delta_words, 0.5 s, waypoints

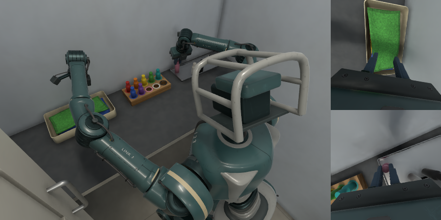R 59 701 999, -14 93 35, 92 0 38, 18. L -382 627 643, -27 96 6, -39 -16 91, 44. Base. Camera 781, -1 75 67, 100 2 0

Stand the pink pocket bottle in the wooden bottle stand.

R up 22 close 6
